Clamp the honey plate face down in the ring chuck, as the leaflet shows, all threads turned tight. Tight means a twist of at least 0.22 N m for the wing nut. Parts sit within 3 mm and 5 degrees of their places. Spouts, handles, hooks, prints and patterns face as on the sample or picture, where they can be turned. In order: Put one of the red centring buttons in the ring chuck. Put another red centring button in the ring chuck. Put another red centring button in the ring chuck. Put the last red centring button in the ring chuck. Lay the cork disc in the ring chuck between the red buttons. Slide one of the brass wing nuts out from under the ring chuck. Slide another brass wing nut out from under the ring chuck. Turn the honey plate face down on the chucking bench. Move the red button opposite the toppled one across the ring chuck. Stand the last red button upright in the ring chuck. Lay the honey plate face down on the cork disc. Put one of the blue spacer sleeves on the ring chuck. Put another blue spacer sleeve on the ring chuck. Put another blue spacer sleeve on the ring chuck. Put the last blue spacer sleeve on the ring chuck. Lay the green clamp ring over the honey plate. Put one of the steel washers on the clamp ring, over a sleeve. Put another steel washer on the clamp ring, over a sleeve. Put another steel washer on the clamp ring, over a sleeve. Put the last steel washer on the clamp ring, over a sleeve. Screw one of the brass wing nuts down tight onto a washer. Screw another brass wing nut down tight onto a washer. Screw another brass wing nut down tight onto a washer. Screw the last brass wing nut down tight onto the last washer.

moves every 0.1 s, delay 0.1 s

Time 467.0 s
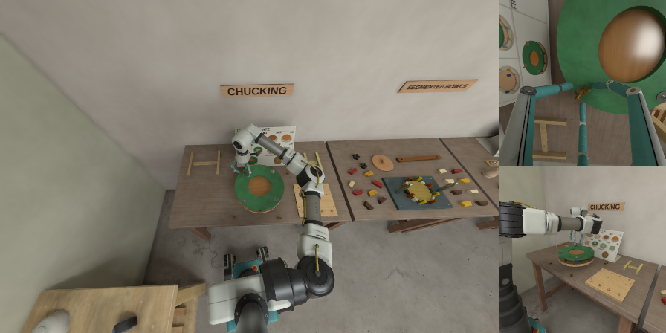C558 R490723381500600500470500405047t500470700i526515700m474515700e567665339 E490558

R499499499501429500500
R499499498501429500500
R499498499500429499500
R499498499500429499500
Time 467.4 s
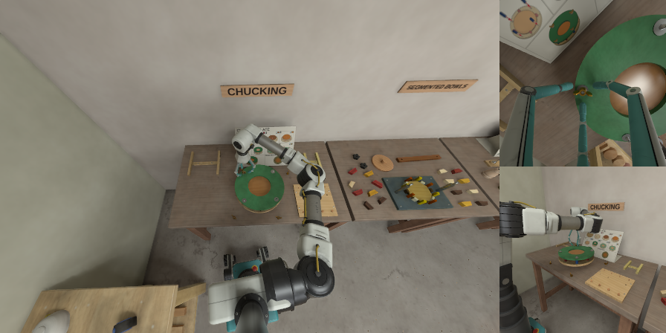C558 R490723381500600500545500411047t500470700i526515700m474515700e567664339 E490558

R499498499500429500500
R499499499500429500500
R500499498500429500500
R499499498500429500500
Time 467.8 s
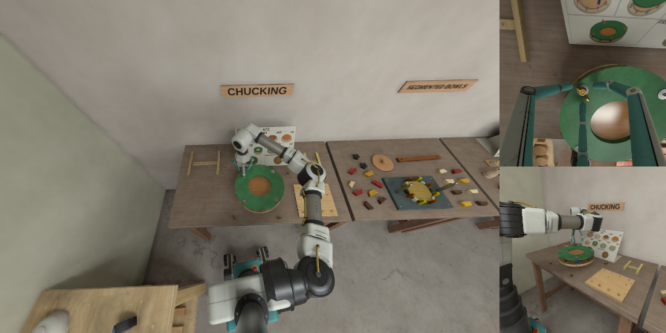C558 R490723381500600500594500467047t500470700i526515700m474515700e567662339 E490558

R499499499500429500500
R499499499500429500500
R500499499500429500500
R499499499500429500500
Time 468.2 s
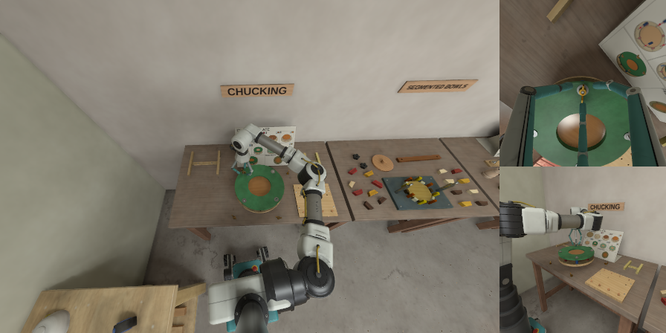C558 R490723381500600500591500542047t500470700i526515700m474515700e567661339 E490558

R499499499500429500500
R499498499500429500500
R499499499500429500500
R499499498500428500500
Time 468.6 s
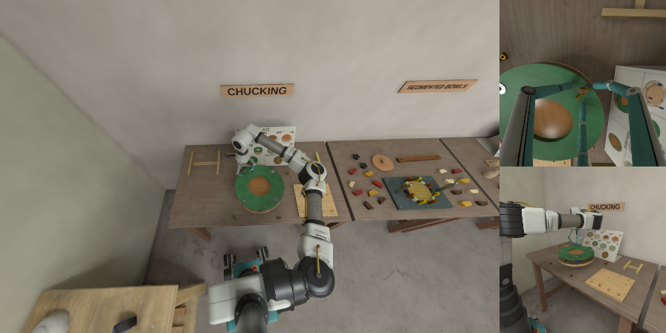C558 R490723381500600500536500593047t500470700i526515700m474515700e568660339 E490558

R499499498500436500500t500506500i494497500m505497500
R499499498500449500500t500511500i490494500m510494500
R500498499500466500500t500512500i489493500m510494500
Rt500512500i489493500m510494500
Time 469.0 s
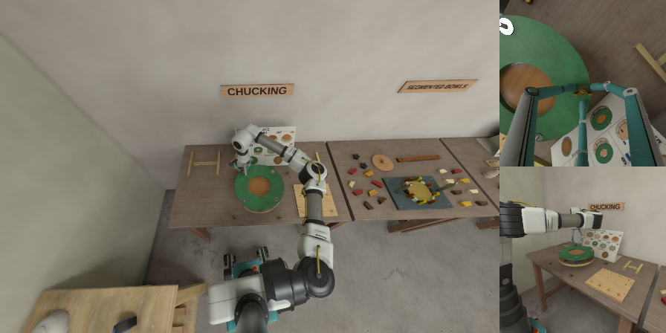C558 R490723381500600500471500596031t500479700i519511700m481511700e568659340 E490558

R499498499500492500500t500504499i494497498m505497499
R499499499t500514495i483490493m517490494
Rt500526490i471484486m529483486
Rt500531487i465480481m535480481
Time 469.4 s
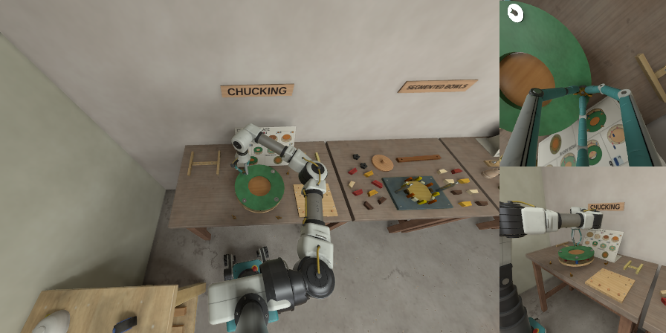C558 R490723381500600500460500592011t500487698i509505698m490506698e568659340 E490558

Rt500526489i468483483m533481482
R501501499500512500500t500520491i472485485m529483485
R501501499500534500500t500521491i471485485m530482484
R501501499500556500500i472485485
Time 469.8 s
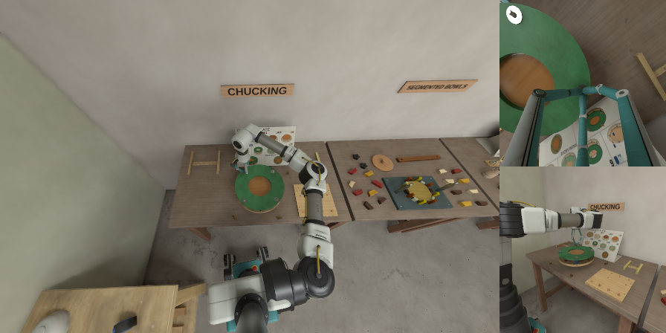C558 R489722381500600500465500594003t500493697i507502697m492505697e568659340 E490558

R501501499500569500500t500520491m528483485
R501501499500575500500t500519492i473486486m527483486
R500501499500577500500m527484486
R500501499499577500500m526484486
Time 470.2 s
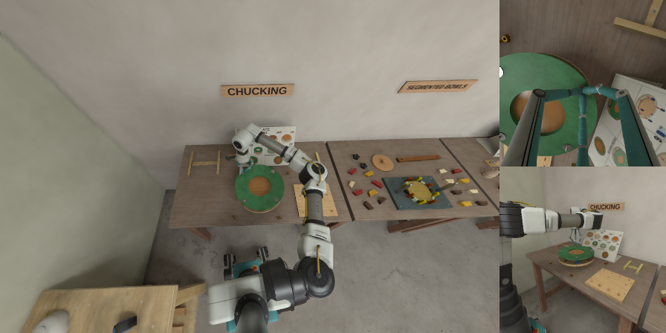C558 R490722382499600501534500594003t500492697i507502697m492505697e568659340 E490558

R500501499499577500500t500519492i474487487m526484487
R500501499499577500500
R500501499500578500500
R500501498500578500500
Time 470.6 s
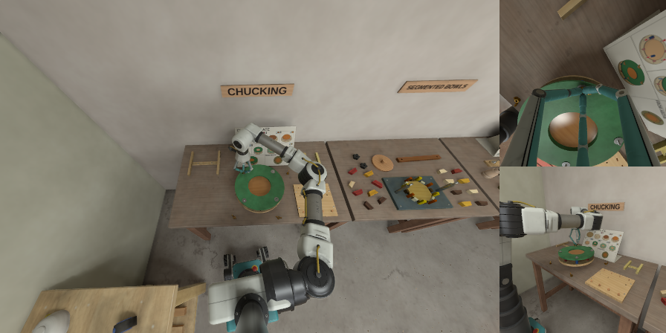C558 R490722382500600500592500539003t500492697i507502697m492505697e568660340 E490558

R500501498500578500500
R500501499500577500500t500518493i475488488m525485488
R500501499500577500500
R500501499500577500500
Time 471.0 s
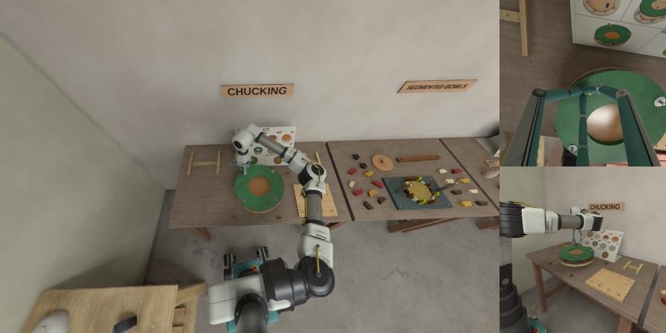C558 R490722382500600500591500458003t500492697i507502697m492505697e568662340 E490558

R500501499500578500500t500517493
R500502499500578500500i476488488m524485488
R500502499500578500500t500516493
R500502499500578500500
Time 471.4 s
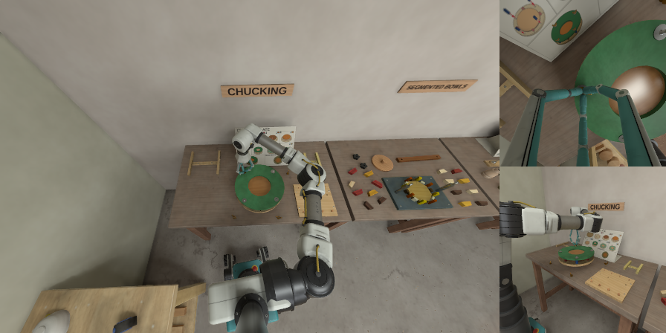C558 R490722382500600500531500405003t500493697i507502697m492505697e568663340 E490558

R500502499500577500500
R500501499500577500500
R500501499500577500500
R500501499500578500500
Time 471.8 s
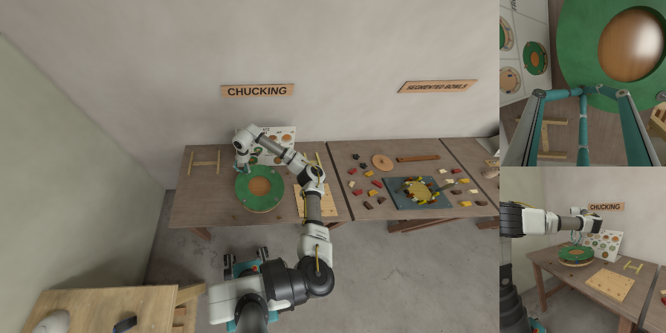C558 R490722381500600500451500413003t500493697i507502697m492505697e568665340 E490558

R500501499500578500500
R500501499500578500500
R500502499500578500500t500517493i475488488m525485487e497512499
R500502499499565500500
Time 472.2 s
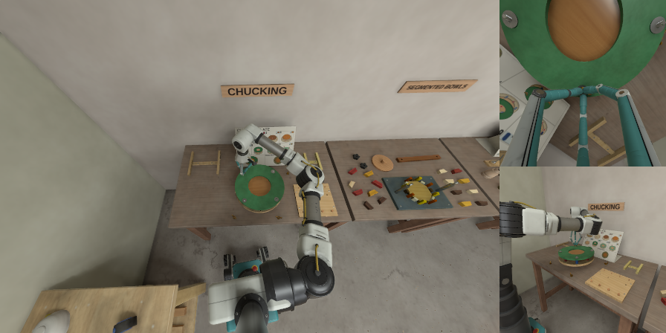C558 R490722381500600501403500477003t500493697i507502697m493506697e567666339 E490558

R500501499499543500500
R500501499500522499500
R500501499500509499500
hold
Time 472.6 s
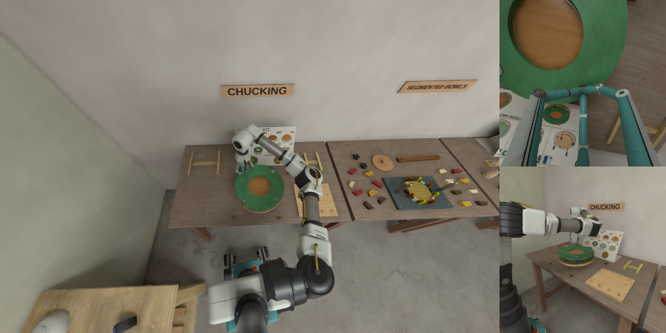C558 R490722381500600500403500523003t500493697i507502697m493506697e566669339 E490558

hold
hold
R499499499500500500500
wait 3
R500500499t500515494i477489489m522486489
R501501499500499500500t500503498i490497495m509493495
R501501500500497500500t500486502i509507501m491504501
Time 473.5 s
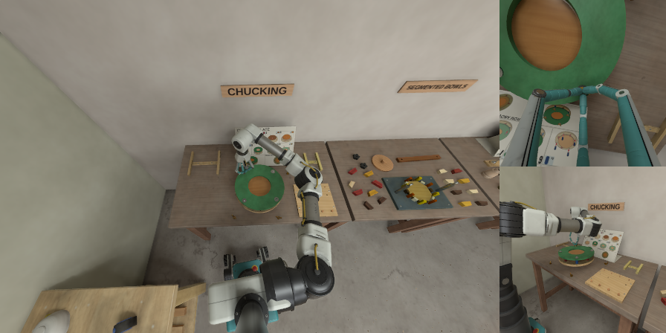C558 R490722381500600500403500525003t500493697i507502697m493505697e566669339 E490558

R501501500500494499500t500478503i518512502m482509502
R501501500500486499500t500475504i521514503m480511503
R499500499500476500500t500486502i515511503
R499499499500461500500t500497500i504503501m496502500
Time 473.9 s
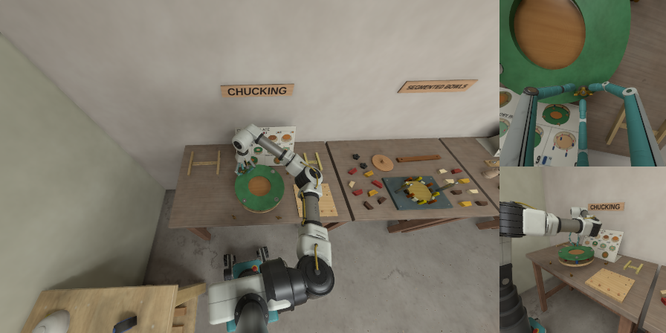C558 R490723381500600500402500519040t500472699i522512699m478513699e566669339 E490558

R499498498501447500500t500502500i499500500
R499498499501436500500m501499500
R499499499501431500500
R499499499500430500500i499499500
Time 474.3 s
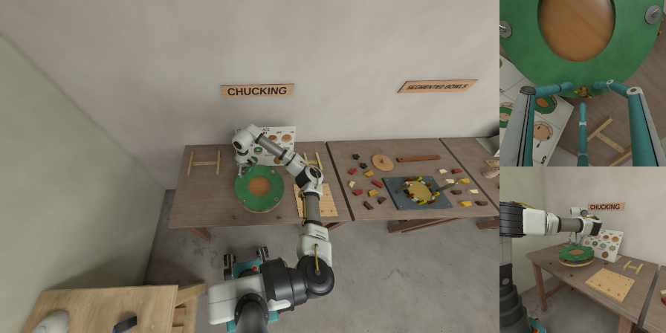C558 R490723381500600500405500470048t500470700i526515700m474515699e567667339 E490558

R500499499500429499500
R499499499500429499500
R499498499500429500500
R499499499500429500500
